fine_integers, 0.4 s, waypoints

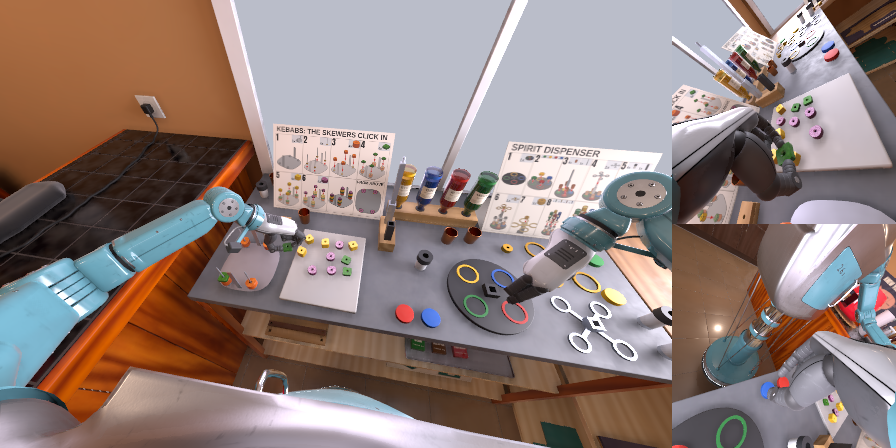R 347 -313 202, 0 0 -100, -59 81 0, 10, tips 15 29 124, 16 65 125, 6 44 74. L 459 203 92, 0 -1 -100, -47 88 0, 12, tips 17 -28 107, 17 -64 108, 6 -45 63. Base. Head 9 49. Camera 111 12 621, 65 10 -75, 15 -99 0
34711,-31308,20222,-9735,29865,-9,1021,1532,2894,12438,1552,6462,12547,612,4368,7448,45896,20337,9187,7678,-30445,78,1182,1736,-2778,10670,1744,-6442,10827,631,-4479,6285,0,0,0,1489,8492

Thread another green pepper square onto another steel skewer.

34717,-31310,20219,-9740,29867,-19,1036,1448,2897,12485,1486,6485,12585,605,4362,7392,47640,26877,10665,12022,-29021,-46,0,1719,-3324,10404,1852,-5571,10454,633,-4485,6282,1,-1,0,1505,8498
